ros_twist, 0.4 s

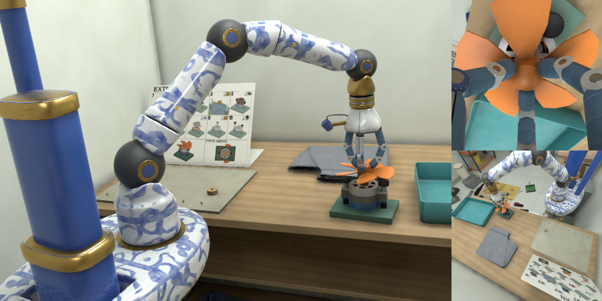R 462 -377 135, -1 -2 -100, 99 12 -1, 26, tips 0 -21 146, 18 10 146, -18 10 146. Base. Camera -686 -712 595, 80 52 -32, 51 -85 -10

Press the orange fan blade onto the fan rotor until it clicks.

twist: {linear: {x: 0.000, y: 0.000, z: -0.018}, angular: {x: 0.00, y: 0.00, z: 0.00}}
gripper: {position: 0.011}
thumb: {thumb_x: 0.000, thumb_y: 0.000, thumb_z: 0.000}
index: {index_x: 0.000, index_y: 0.000, index_z: 0.000}
middle: {middle_x: 0.000, middle_y: 0.000, middle_z: 0.000}
cmd_vel: {linear: {x: 0.000, y: 0.000}, angular: {z: 0.000}}
